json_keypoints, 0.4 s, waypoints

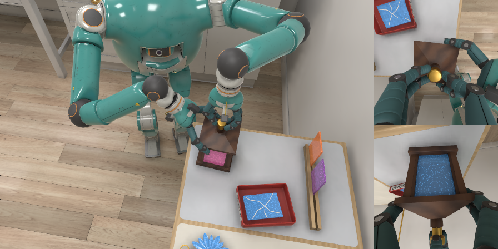R 535 102 905, 28 65 -71, -91 40 1, 110, tips 0 -66 145, 12 60 147, -12 63 147. L 547 128 974, 1 0 -100, -36 -93 0, 19, tips 0 18 145, 12 -17 146, -12 -18 146. Base. Camera 1018 -67 1691, -55 11 -83, 17 98 1
{"right": {"points": [501.0, 24.1, 989.6, 594.0, 76.0, 904.3, 475.1, 128.6, 905.7], "thumb": [0.0, -65.7, 145.0], "index": [11.5, 59.7, 146.7], "middle": [-11.5, 63.0, 146.9]}, "left": {"points": [546.5, 128.5, 1094.2, 540.4, 110.0, 974.3, 554.2, 146.1, 974.2], "thumb": [0.0, 18.3, 145.1], "index": [11.5, -17.3, 146.2], "middle": [-11.5, -17.7, 146.4]}, "base": [0.0, 0.0, 0.000]}

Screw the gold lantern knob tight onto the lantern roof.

{"right": {"points": [500.5, 24.1, 989.9, 586.8, 79.2, 904.7, 481.2, 125.7, 906.0], "thumb": [0.0, -32.6, 147.9], "index": [11.5, 36.5, 149.3], "middle": [-11.5, 34.1, 148.8]}, "left": {"points": [545.9, 128.0, 1093.4, 534.8, 125.2, 973.3, 558.5, 130.8, 973.5], "thumb": [0.0, 7.3, 141.0], "index": [11.5, -9.1, 143.7], "middle": [-11.5, -9.2, 143.9]}, "base": [0.1, 0.0, 0.000]}
